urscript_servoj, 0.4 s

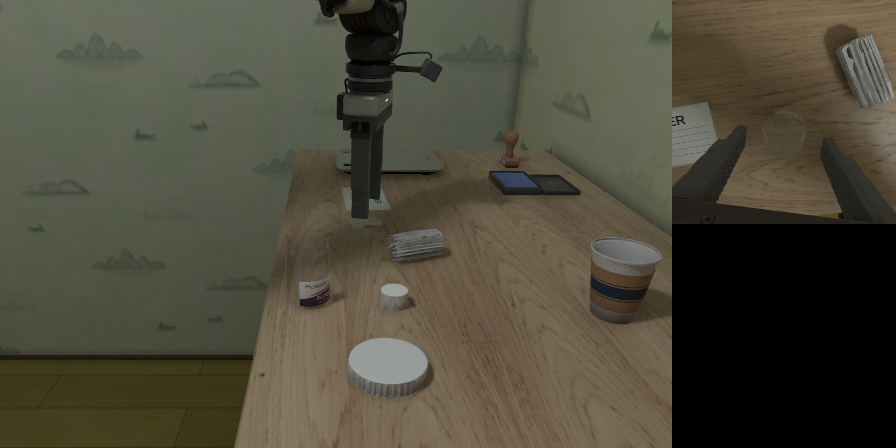R joints -61 78 2 36 -2 66 62, 349 611 50, 0 0 -100, 0 -100 0, 81. Torso joints 261. Camera 508 -186 329, -23 90 -37, 97 25 1
servoj([-1.0660, 1.3640, 0.0368, 0.6204, -0.0398, 1.1594, 1.0894])
rq_move(93)
set_torso([0.261])

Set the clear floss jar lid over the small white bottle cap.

servoj([-1.0668, 1.4022, 0.0363, 0.6038, -0.0397, 1.1364, 1.0896])
